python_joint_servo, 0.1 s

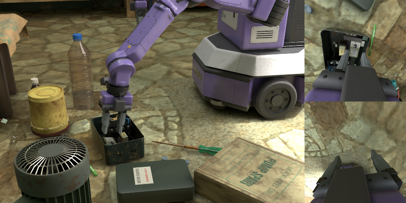R joints 127 44 58 108 85 93 -154, 477 -178 283, 0 0 -100, 0 -100 0, 94. L joints 110 3 -23 65 42 -45 84, 630 409 97, 18 5 -98, 95 25 19, 38. Torso joints 11. Camera 619 1444 661, -11 -90 -42, -99 12 -1
right.servo_j([2.214, 0.764, 1.005, 1.879, 1.492, 1.630, -2.688])
right.gripper.move(0.094)
left.servo_j([1.921, 0.060, -0.396, 1.138, 0.740, -0.791, 1.475])
left.gripper.move(0.038)
torso.move(0.011)

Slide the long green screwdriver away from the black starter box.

left.servo_j([2.008, 0.044, -0.406, 1.211, 0.733, -0.815, 1.478])
